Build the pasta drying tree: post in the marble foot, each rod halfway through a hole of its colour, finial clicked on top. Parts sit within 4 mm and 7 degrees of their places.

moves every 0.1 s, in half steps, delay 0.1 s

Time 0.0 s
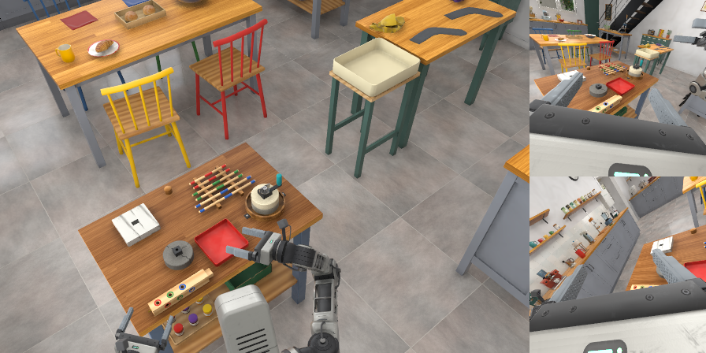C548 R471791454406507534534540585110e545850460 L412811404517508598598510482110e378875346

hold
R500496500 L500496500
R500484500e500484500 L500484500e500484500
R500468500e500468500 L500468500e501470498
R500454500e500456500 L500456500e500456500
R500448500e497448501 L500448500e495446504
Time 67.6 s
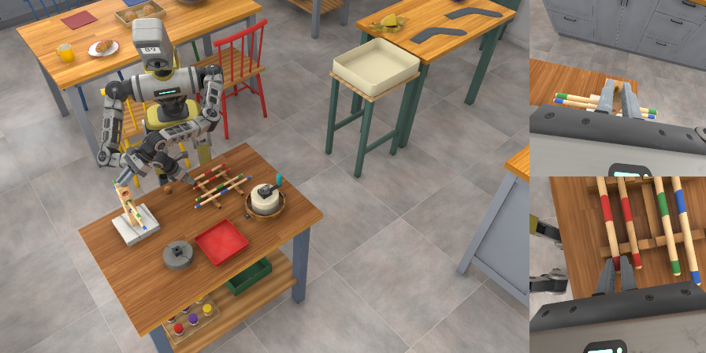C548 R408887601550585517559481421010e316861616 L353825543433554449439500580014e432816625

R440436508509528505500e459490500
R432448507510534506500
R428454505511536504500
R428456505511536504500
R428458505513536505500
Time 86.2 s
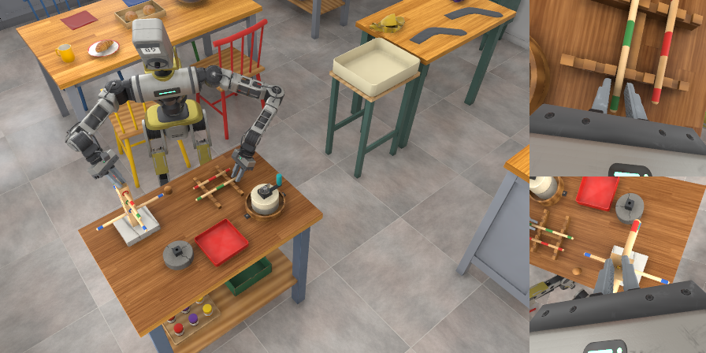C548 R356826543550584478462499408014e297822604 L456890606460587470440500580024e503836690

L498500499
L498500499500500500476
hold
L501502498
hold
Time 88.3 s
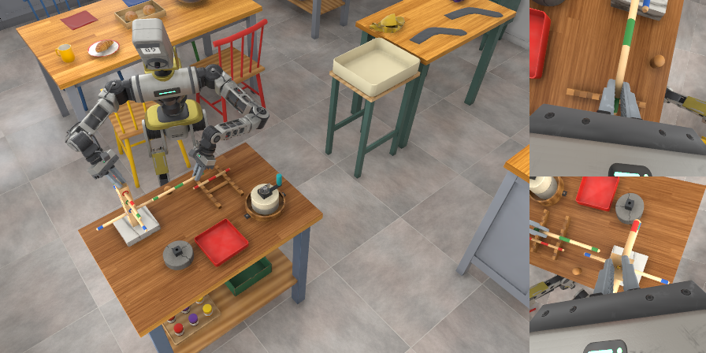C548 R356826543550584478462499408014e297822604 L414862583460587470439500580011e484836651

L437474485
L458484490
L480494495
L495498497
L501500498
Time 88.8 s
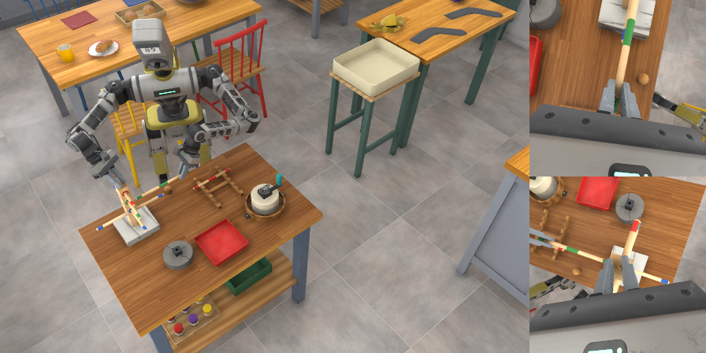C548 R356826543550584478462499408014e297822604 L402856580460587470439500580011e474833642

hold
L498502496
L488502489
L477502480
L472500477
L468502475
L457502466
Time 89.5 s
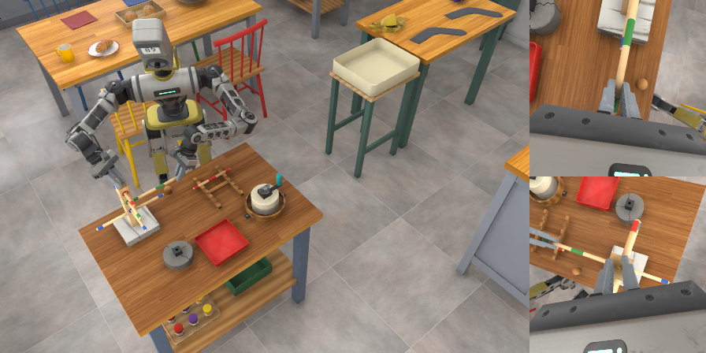C548 R356826543550584478462499408014e297822604 L398856577460587470440500580011e470833639

L442500456
L431500447
L427502442
L427500442
L430500444
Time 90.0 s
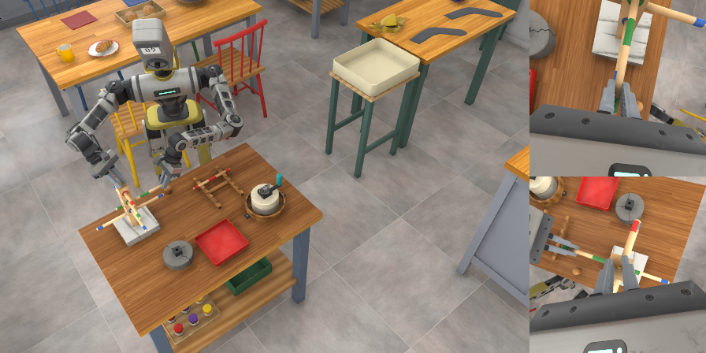C548 R356826543550584478462499408014e297822604 L385857567460587470440500580011e454829630

L445502455
L462502469
L481502485
L494500494500498500513
hold
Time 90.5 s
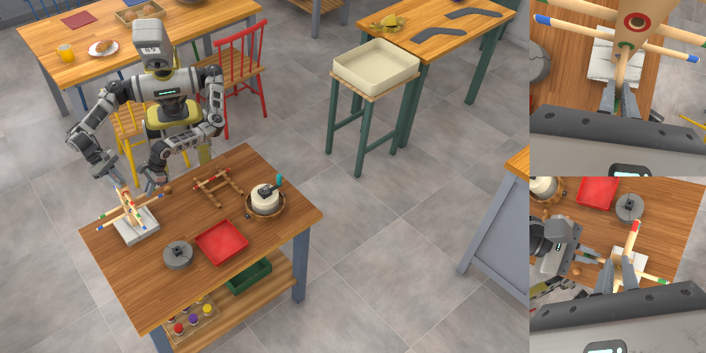C548 R356826543550584478462499408014e297822604 L370857556460587470440500580011e437824626

hold
hold
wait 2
L509484505
L521464512
L538454526
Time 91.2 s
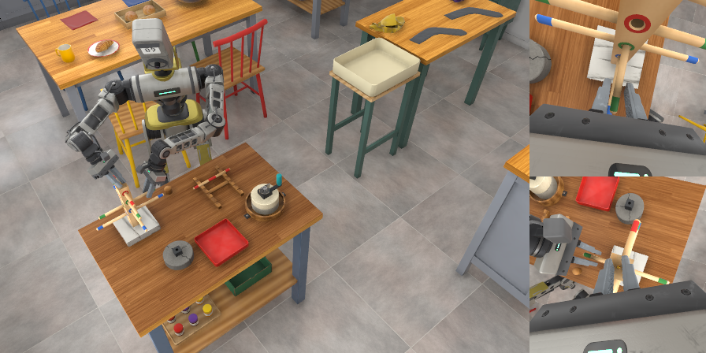C548 R356826543550584478462499408014e297822604 L371855556461587470439500579024e438824626

L552458541
L571468557
L583482568500502500500
L589496574
L589504574
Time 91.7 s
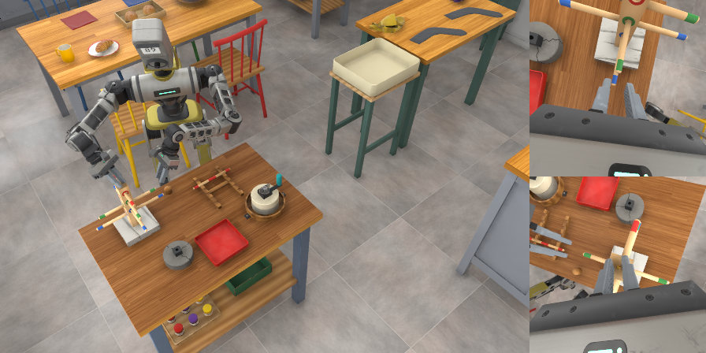C548 R356826543550584478462499408014e297822604 L386845569461587469439501579024e458824631

L590512572
L589518571
L586528572
L586534572
L585540569
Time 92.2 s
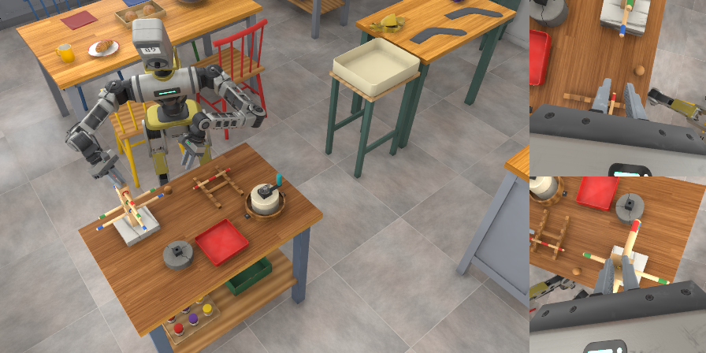C548 R356826543550584478462499408014e297822604 L408847586460586469439501579024e482830647

L583546568502500501500
L580554566
L577558562
L576562561
L572566559
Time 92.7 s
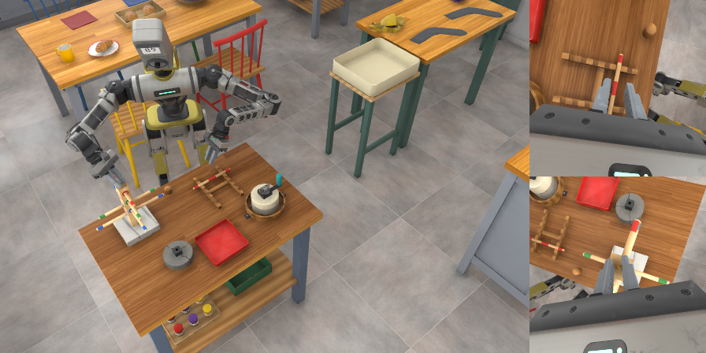C548 R356826543550584478462499408014e297822604 L432861606460586469439500579024e500834675

L566564554
L558556547
L546542536
L530528524
L515514511
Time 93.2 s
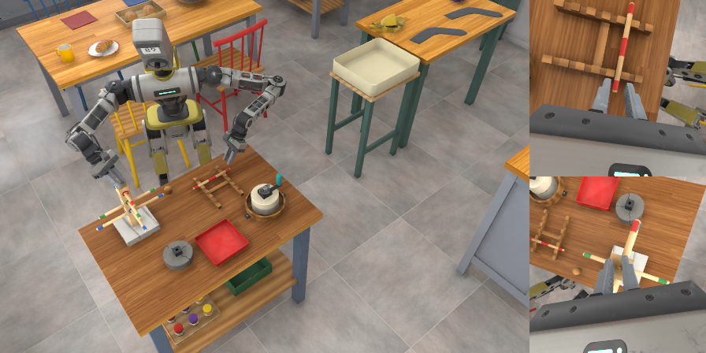C548 R356826543550584478462499408014e297822604 L448875620460586469439500579024e505827700

hold
hold
hold
hold
L492520493
L485540489
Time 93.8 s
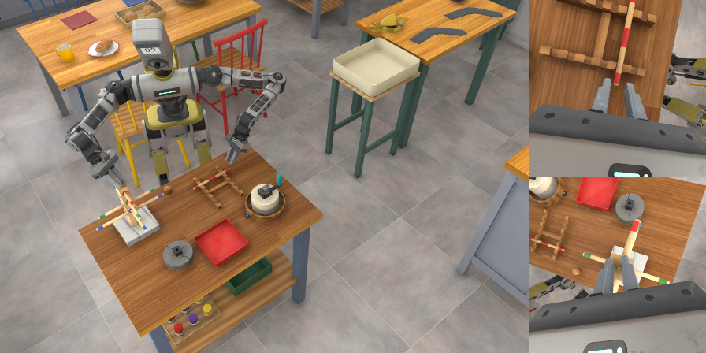C548 R356826543550584478462499408014e297822604 L450877622460586469439500579024e506826702

L482550487
L485548489
L489542491
L492534493
L496520495
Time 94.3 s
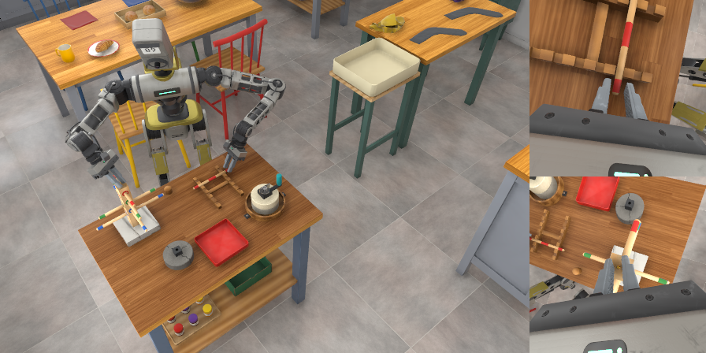C548 R356826543550584478462499408014e297822604 L446888620460586470439500580024e504833698

hold
hold
L501500498500500500476
hold
hold
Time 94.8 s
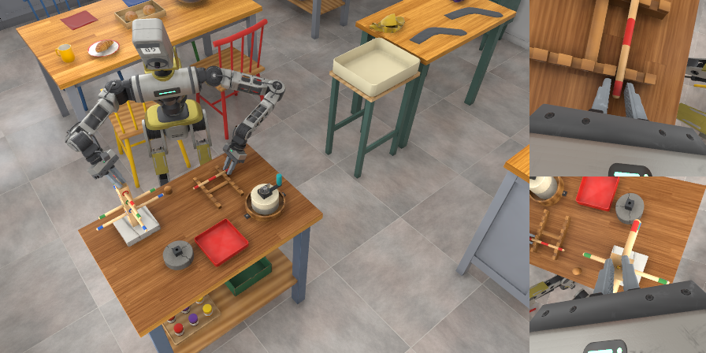C548 R356826543550584478462499408014e297822604 L446891619460586469439500579013e504834698

hold
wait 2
L499482497
L497460498
L480440495
L459430488
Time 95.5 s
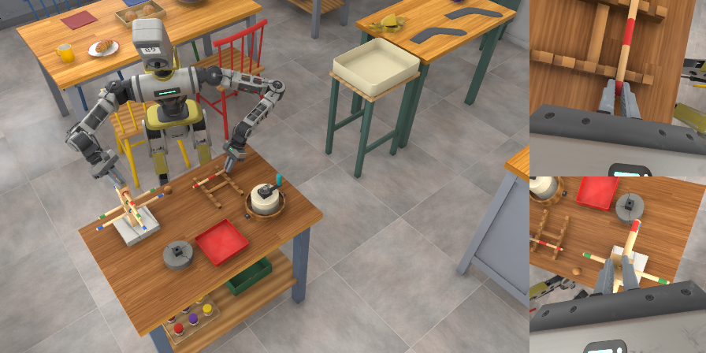C548 R356826543550584478462499408014e297822604 L446887619460586469439500579011e504833697

L432434482
L415442475
L409448467
L412450457
L418450446
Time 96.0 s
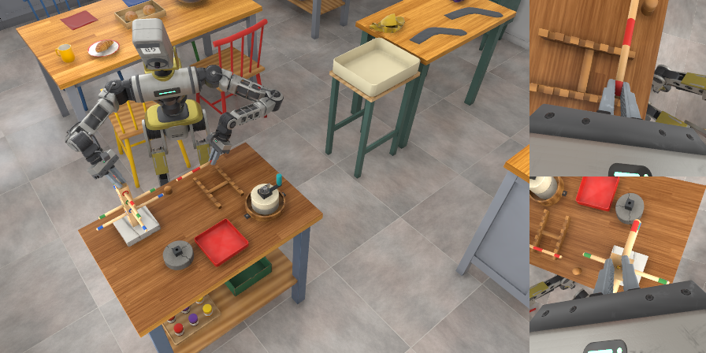C548 R356826543550584478462499408014e297822604 L428870614460586469439500579011e500838680

L422448439
L428448432
L437448425
L444448420
L450450419
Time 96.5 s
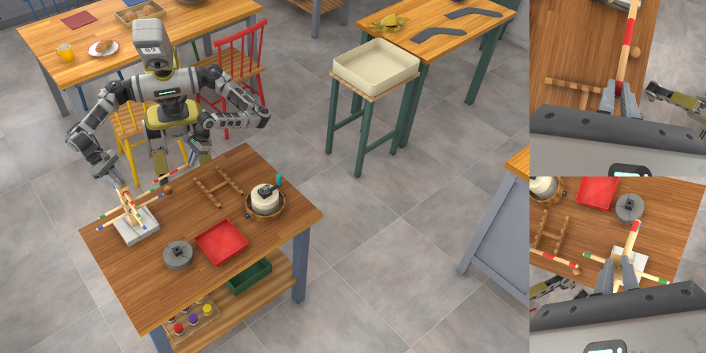C548 R356826543550584478462499408014e297822604 L408856597460587470439500579011e484837652

L458454421
L465462427
L477472443
L488482461
L496492479
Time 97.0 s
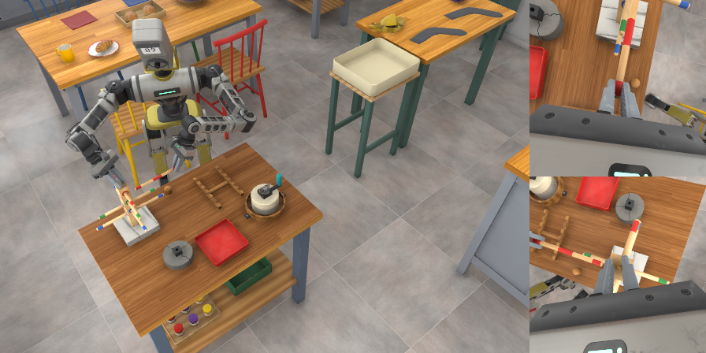C548 R356826543550584478462499408014e297822604 L398845579460587470439500580011e469829637

L498498492499500502500
hold
hold
L490502490
L480502482
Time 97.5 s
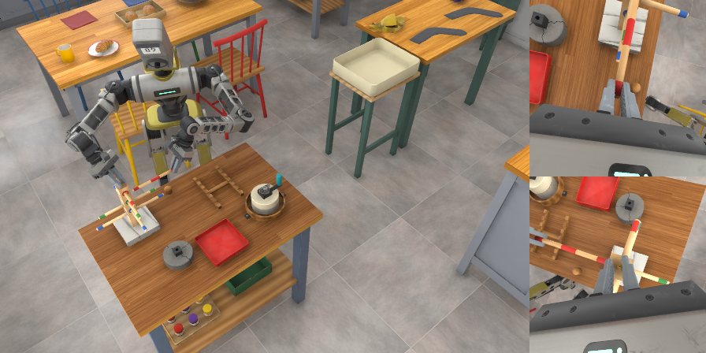C548 R356826543550584478462499408014e297822604 L397844576460586469439500580011e468828636

L475502479
L473502478
L466502471
L454502464
L444502457
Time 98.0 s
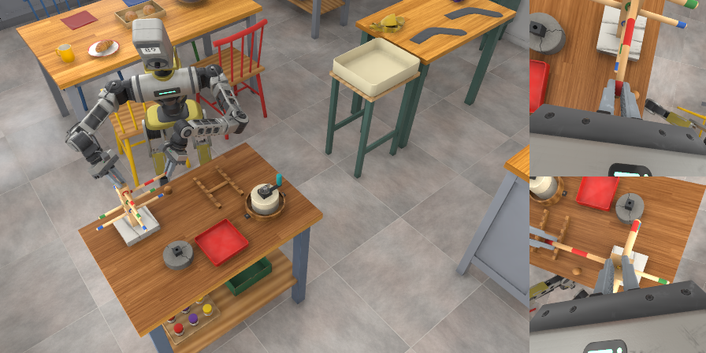C548 R356826543550584478462499408014e297822604 L391844572460586470439500580011e461826632

L438502451
L436500450
L440500452
L453500462
L468502475
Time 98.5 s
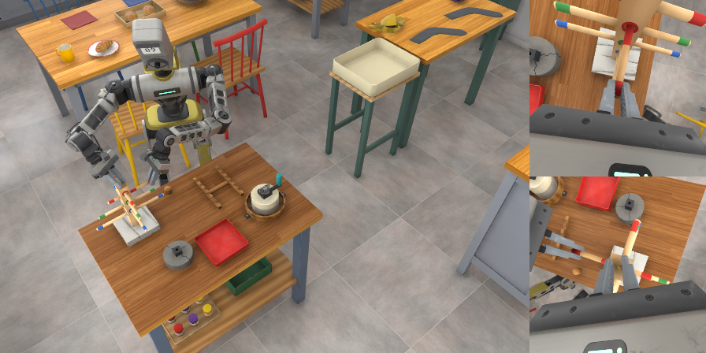C548 R356826543550584478462499408014e297822604 L375844559460586470439500580011e442820626

L485500487
L497502494500500500513
hold
hold
hold
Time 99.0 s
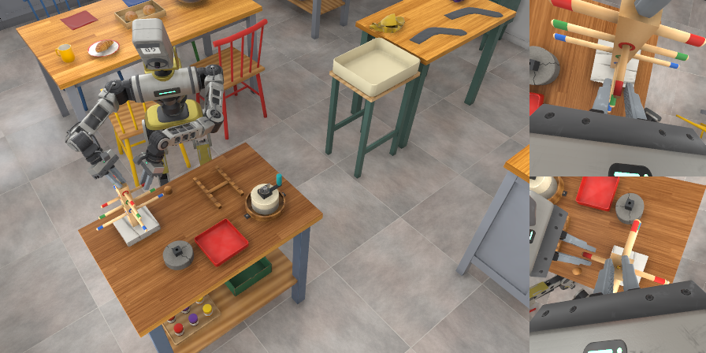C548 R356826543550584478462499408014e297822604 L370844556460586469439500580024e436818626

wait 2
R497500501 L509482505
R495480502 L518462513500500500536
R494462506 L526450524498498503500
R498458515 L531448534494496506500
R508482530 L538454542489494512500
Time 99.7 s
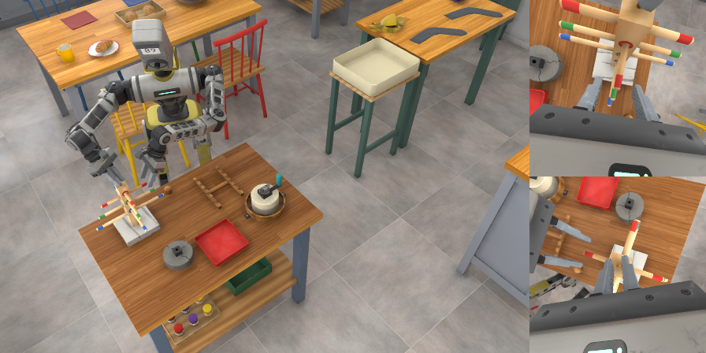C548 R355822543549585480462500408014e298819603 L374837558459586469439500579060e441816626

R518512545502500501540 L541462546485492519500
R529538562502498501540 L544458536482488524500
R535554575500498500537 L546448524478486527500
R538564583500498500500 L546444519478488527500
R538568583502498501500 L548446520478490522500
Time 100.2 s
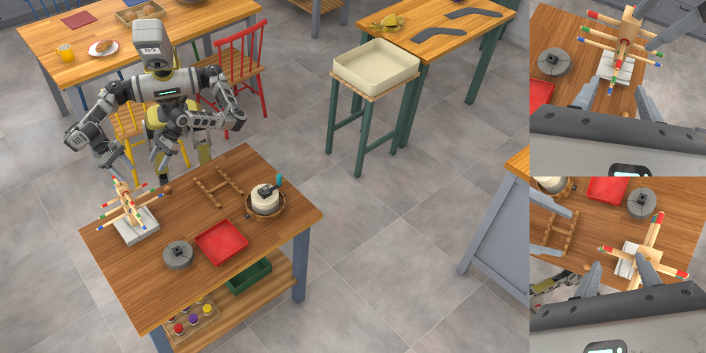C548 R361826557549585480462500407056e293825606 L385825568449572452432500573060e462822632

R535598580509498505500 L539462516484492516500
R542630584517494507500 L527478509491494511500
R499504490503500499500 L493508492504502498500
L482514487506504494500
R504502498507500495503
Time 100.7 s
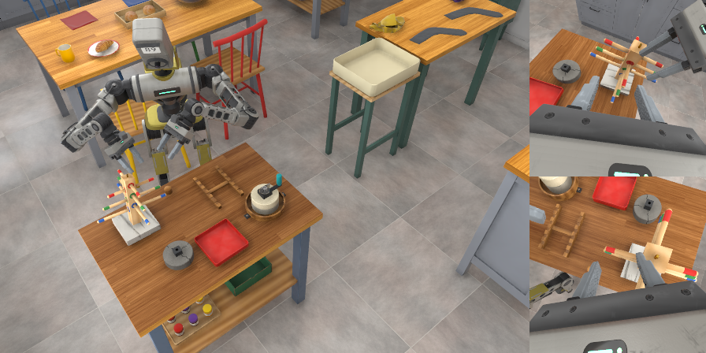C548 R365827567550581469462488408057e288829609 L393816572444559442428500569060e471825638

L503496502
R500498500504500500500
hold
R500500500
hold
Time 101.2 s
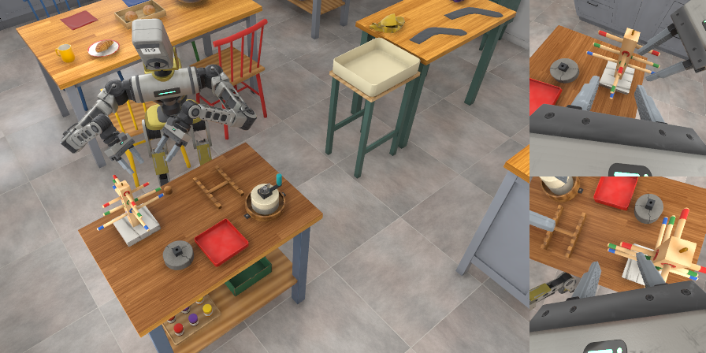C548 R366828566551581471462491408060e289829609 L391817571445561443428500570060e470825637

hold
hold
hold
hold
hold
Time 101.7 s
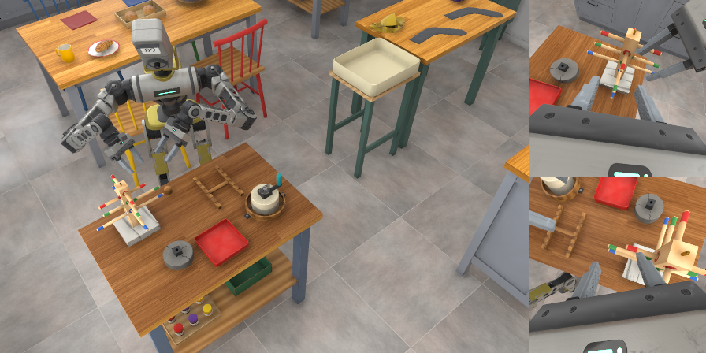C548 R366827566551581472462492408060e289829609 L391817571445561443428500570060e470825637

hold
hold
R500500500
hold
hold
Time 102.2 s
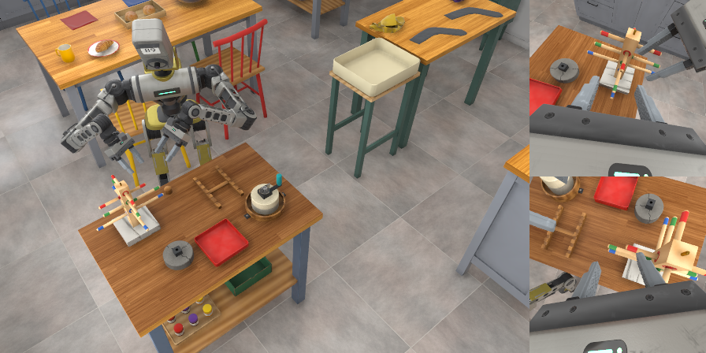C548 R366827566551581472462492408060e289829609 L391817571445561443428500570060e470825637

hold
hold
R495484488502500501460 L485506489502500497464
R490468473504500500460 L470512476506502494500
R480460450506500501472 L454524467511506488500
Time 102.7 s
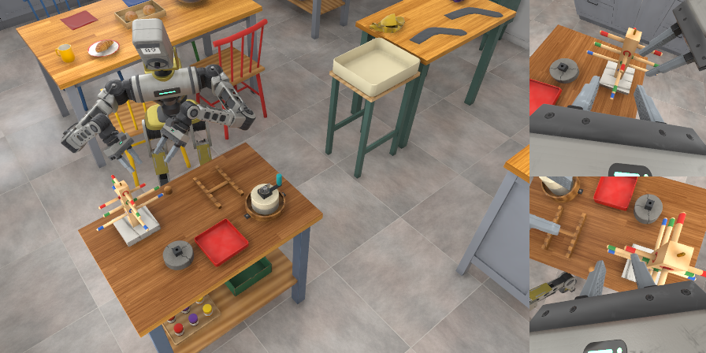C548 R365825565551581472462492408027e289828608 L389818570445562444429501570043e469824636

R473462430510502503500 L449536464516508484500
R469476420512502502500 L451544465519510479500
R468492422511502501500 L458546469523510476500
R476504438508500502500 L465540476520510477500
R484506459 L473534482516510479500
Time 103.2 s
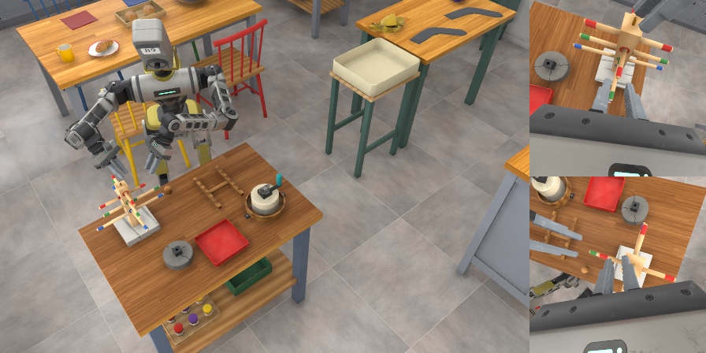C548 R358819546549585480461501408015e297818603 L377828561454579460435500576024e451817628

R493504480502500501500 L484526488512506484500
L491516492508504491500
L498508496505502496500
hold
hold
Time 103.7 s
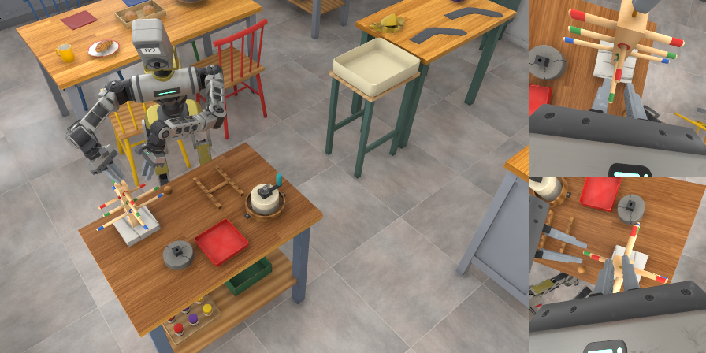C548 R356819543549585481462502408015e300816602 L374833558461587470439500579024e439812626

hold
L500500500
R498508499 L497508498
R498520499 L491522492
R498528499498502499500 L485532487
R498530499 L483538486
R498528499500500500500 L482536487
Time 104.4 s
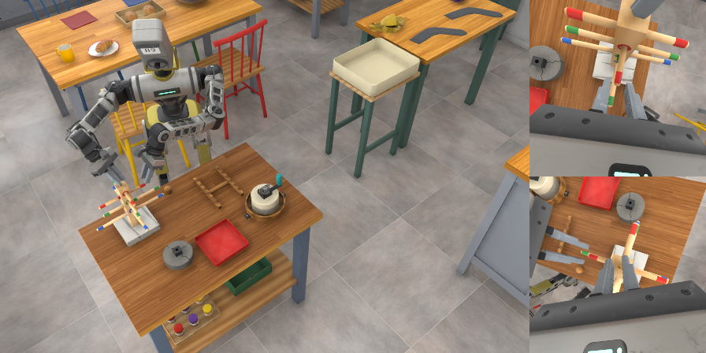C548 R356822542549585481461502408015e299818603 L373836557461587470439500579024e438814626

R500526500 L485532489
R502520501 L491522492
R502522501 L496512495
R500522500
hold
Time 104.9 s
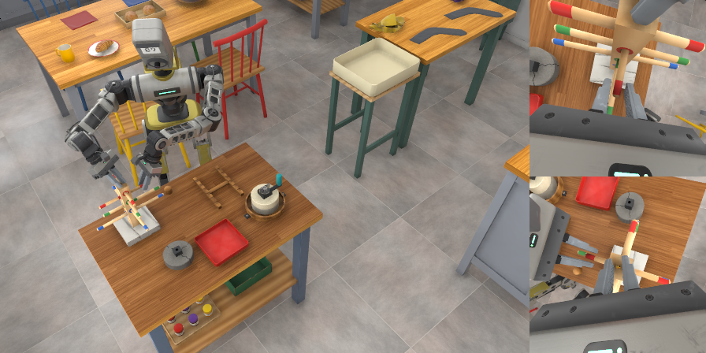C548 R356826543550584479461500408015e297821604 L369844555461587469439500579024e434816625

hold
L499500497500500500476
hold
hold
hold
L502502501
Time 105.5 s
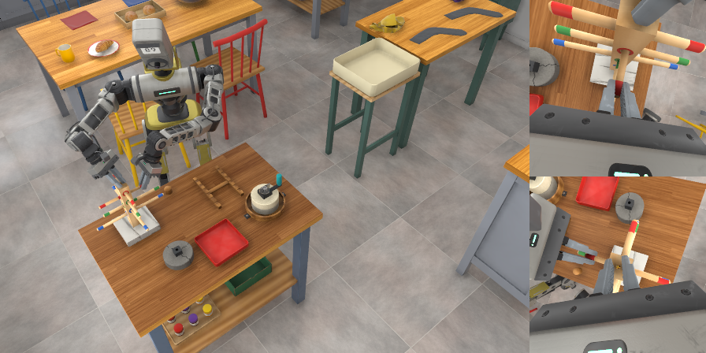C548 R356826543550584479461500408015e297821604 L369843555461587469439500579011e434816625

L505502503
L507502504
L507500504
L506500501
L503502499500500500500
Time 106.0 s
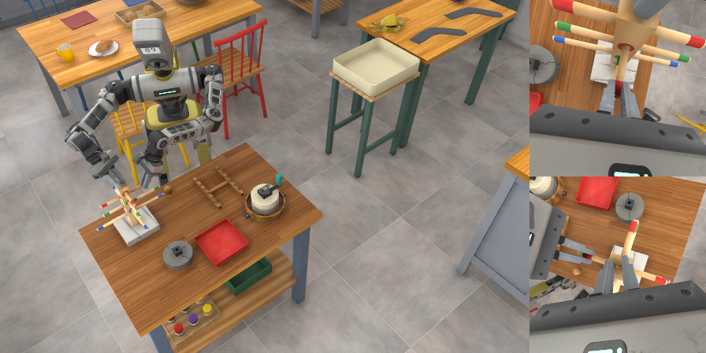C548 R356826543550584479461500408015e297821604 L370843556461587469439500579011e436817626

L500502500500500500513
hold
hold
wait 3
L508484502
L516468509
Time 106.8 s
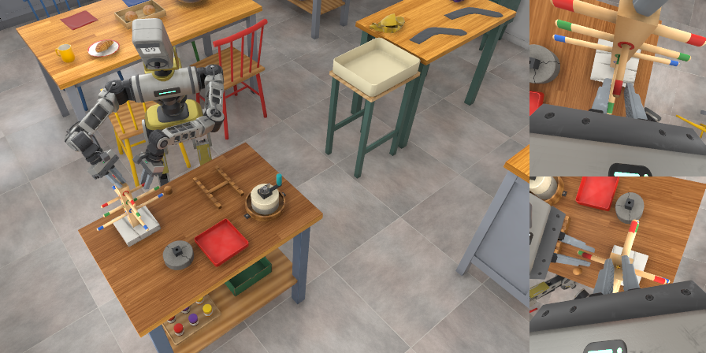C548 R356826543550584479461500408015e297821604 L371843556461587469439500579024e437817626

L523468516
L528484520
L535514524
L536538525
L530544520
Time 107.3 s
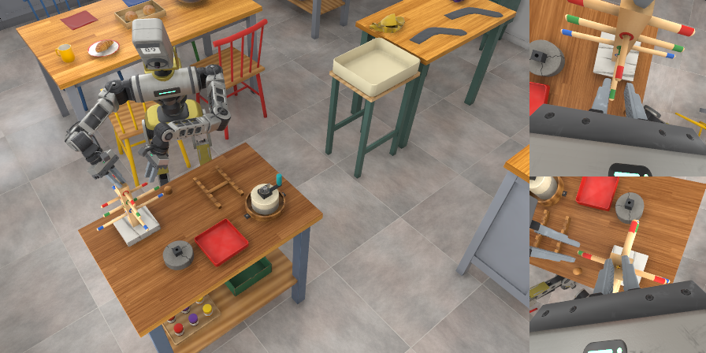C548 R356826543550584479461500408015e297821604 L377839561461586469438500579024e445817627

L519532511
L509518505
hold
hold
hold
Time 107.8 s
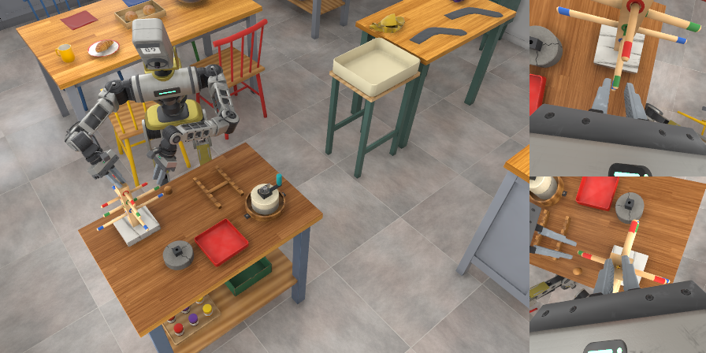C548 R356826543550584479461500408015e297821604 L382846564461586469438500579024e452822629

L492516493
L486532488
L484542484
L484540484
L485534487
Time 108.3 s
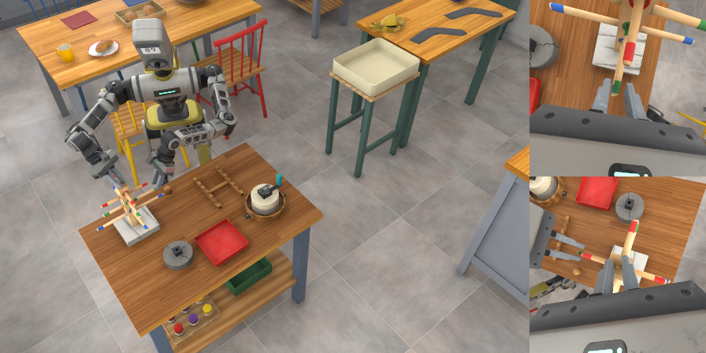C548 R356826543550584479461500408015e297821604 L379852562461587469439500579024e450824628

L487530490
L492518493
hold
hold
L499502497
L499502497500500500476
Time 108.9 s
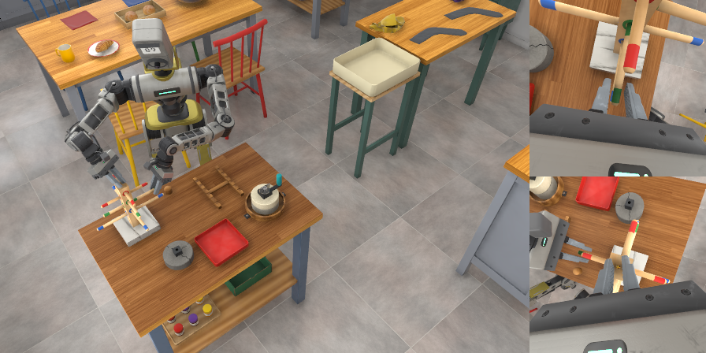C548 R356826543550584479461500408015e297821604 L377857561461587469439500579024e447827628

hold
hold
hold
hold
L496502495
L492502491
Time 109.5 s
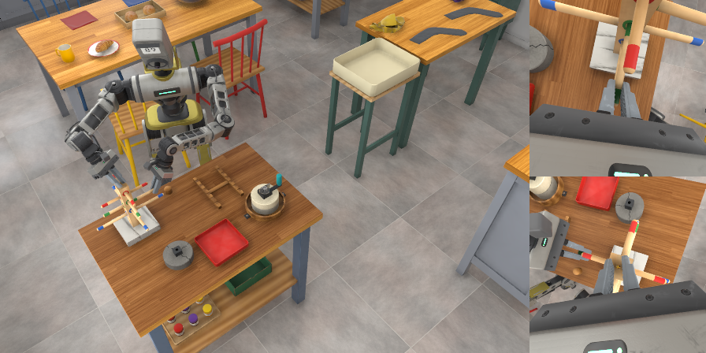C548 R356826543550584479461500408015e297821604 L377857561461587469439500579011e447827628

L488500489
L488500489
L488502489
L489502491
L494502494
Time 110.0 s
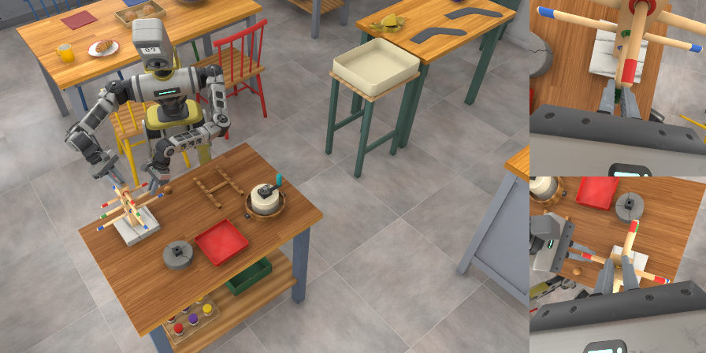C548 R356826543550584479461500408015e297821604 L374857558461587469439500579011e443826627

L498502496500500500513
hold
hold
hold
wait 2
R497502501 L507486504
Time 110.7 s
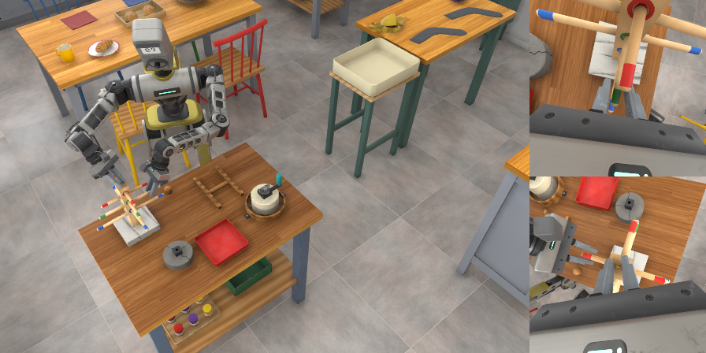C548 R356826543550584479461500408015e297821604 L373857558461587469439500579024e442825627

R495482502 L517466510
R492458507501502503500 L527442518
R484446516499504502500 L528424523499500502491e530476503
R469460538500512500500 L517412514494500506500e523476504
R455482559502520501509e434502531 L498406499489500515500
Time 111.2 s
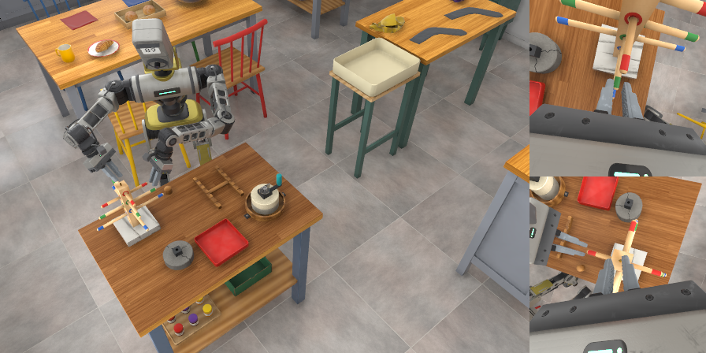C548 R353818545548585479459500409015e297817604 L379843562460586468439500579015e447821627

R444506574502526501500e413514547 L471406481485502522500
R441526579503532502500 L451412465481502526500
R445548572503536502500 L433434448478502527500
R453564563502536504500 L423452440478500527500
R463574548502534501500 L423474440482500524500
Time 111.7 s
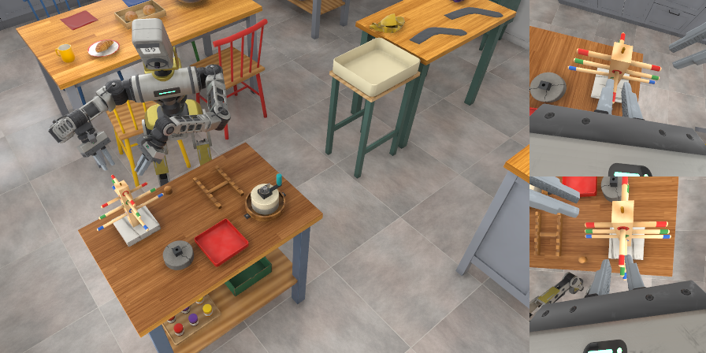C548 R339823564539586468435501424024e277820616 L368821553443570456440500580015e443815626

R474574534502530501500 L431486447485500519500
R484562521503520502500 L449496460489500515500
R491542511502512501500 L467500472492500509500
R495522504502506501500 L486502485
hold
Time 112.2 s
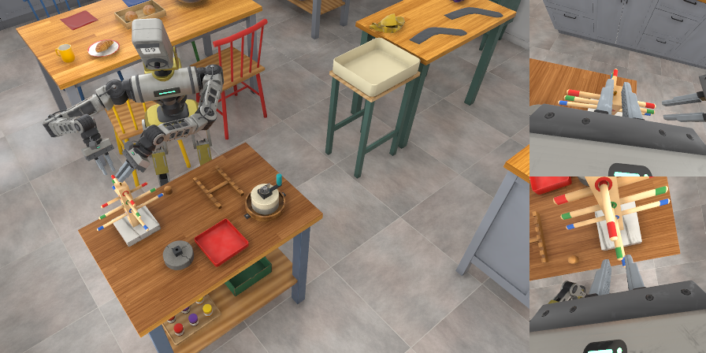C548 R334839571531587461421501439024e265824629 L354819542434556450440500580015e429813625

R500500500500500500500
L500502500
hold
R501502498 L500504500
R505514491 L499514502
R510528487 L499526502
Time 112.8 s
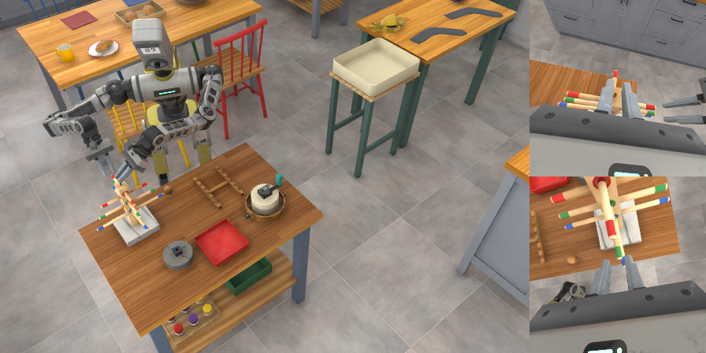C548 R334839571530587461421501439024e265824629 L353819542434556450440500580015e428813626

R513538485 L500532500
R513540482 L503532499
R512536484 L503528499
R510528487 L500524500
R507516492 L500522500
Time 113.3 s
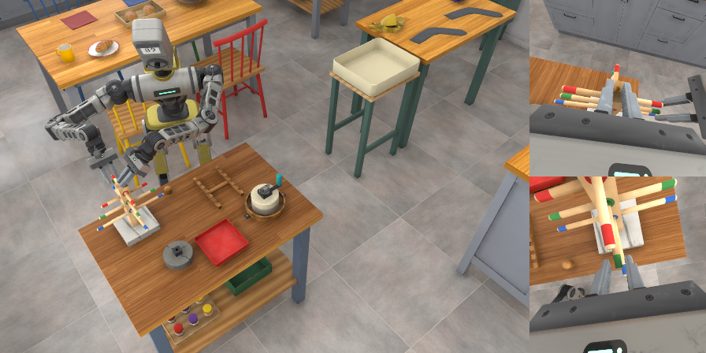C548 R336847567530587462421501439024e267827628 L353825542434556450440500580015e430818626

hold
hold
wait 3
R498502496
hold
hold
